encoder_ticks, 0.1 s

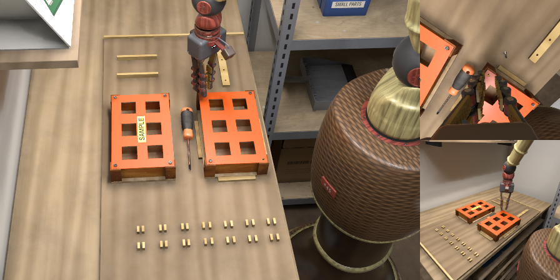R joints 46 10 36 98 0 36 29, 381 -364 106, -1 1 -100, -97 -25 0, 19. Torso joints 299. Base. Camera 978 623 1208, -35 -55 -75, -87 48 5
2574,2161,2461,3162,2051,2462,2379,19,299,0,0,2048

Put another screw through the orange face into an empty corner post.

2571,2159,2461,3163,2045,2462,2075,19,299,0,0,2048
